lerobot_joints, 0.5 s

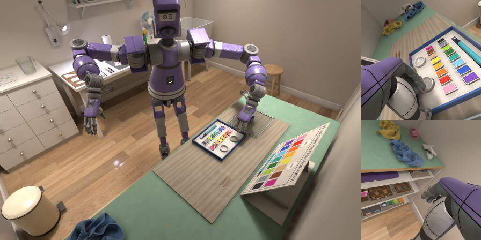R joints 85 116 -80 135 -122 52 -121, 312 -451 187, 0 0 -100, 91 -43 0, 96, tips 15 -12 123, 21 106 124, 4 106 125, -13 107 122. L joints 84 75 -86 98 107 -42 -45, 449 312 75, 0 1 -100, -59 81 1, 38, tips 15 -21 124, 24 -75 125, 6 -73 125, -10 -40 66. Torso joints 494. Base. Camera 1157 -237 854, -73 19 -65, 28 96 -3
{"right_j1.pos": 84.8, "right_j2.pos": 116.3, "right_j3.pos": -79.9, "right_j4.pos": 134.7, "right_j5.pos": -122.5, "right_j6.pos": 52.1, "right_j7.pos": -120.7, "right_grip.pos": 100, "right_thumb_x.pos": 15.0, "right_thumb_y.pos": -12.1, "right_thumb_z.pos": 123.0, "right_index_x.pos": 21.1, "right_index_y.pos": 105.7, "right_index_z.pos": 124.2, "right_middle_x.pos": 4.0, "right_middle_y.pos": 106.3, "right_middle_z.pos": 125.3, "right_ring_x.pos": -12.5, "right_ring_y.pos": 106.7, "right_ring_z.pos": 121.6, "left_j1.pos": 83.6, "left_j2.pos": 75.3, "left_j3.pos": -86.0, "left_j4.pos": 97.8, "left_j5.pos": 107.3, "left_j6.pos": -42.2, "left_j7.pos": -45.0, "left_grip.pos": 39, "left_thumb_x.pos": 14.6, "left_thumb_y.pos": -21.2, "left_thumb_z.pos": 124.3, "left_index_x.pos": 23.6, "left_index_y.pos": -74.5, "left_index_z.pos": 125.4, "left_middle_x.pos": 6.5, "left_middle_y.pos": -73.1, "left_middle_z.pos": 125.3, "left_ring_x.pos": -9.6, "left_ring_y.pos": -40.3, "left_ring_z.pos": 65.9, "t1.pos": 493.6, "forward.pos": 0.0, "left.pos": 0.0, "turn_left.pos": 0.0}

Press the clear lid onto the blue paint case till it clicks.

{"right_j1.pos": 84.8, "right_j2.pos": 116.3, "right_j3.pos": -79.9, "right_j4.pos": 134.7, "right_j5.pos": -122.5, "right_j6.pos": 52.1, "right_j7.pos": -120.7, "right_grip.pos": 100, "right_thumb_x.pos": 14.9, "right_thumb_y.pos": -12.0, "right_thumb_z.pos": 123.1, "right_index_x.pos": 21.1, "right_index_y.pos": 105.6, "right_index_z.pos": 124.2, "right_middle_x.pos": 3.9, "right_middle_y.pos": 106.3, "right_middle_z.pos": 125.3, "right_ring_x.pos": -12.6, "right_ring_y.pos": 106.7, "right_ring_z.pos": 121.6, "left_j1.pos": 81.9, "left_j2.pos": 85.3, "left_j3.pos": -87.9, "left_j4.pos": 108.1, "left_j5.pos": 87.7, "left_j6.pos": -32.0, "left_j7.pos": -12.4, "left_grip.pos": 33, "left_thumb_x.pos": 15.1, "left_thumb_y.pos": -24.7, "left_thumb_z.pos": 123.8, "left_index_x.pos": 23.5, "left_index_y.pos": -70.0, "left_index_z.pos": 124.9, "left_middle_x.pos": 6.5, "left_middle_y.pos": -69.9, "left_middle_z.pos": 124.8, "left_ring_x.pos": -9.6, "left_ring_y.pos": -40.3, "left_ring_z.pos": 64.9, "t1.pos": 493.6, "forward.pos": 0.0, "left.pos": 0.0, "turn_left.pos": 0.0}
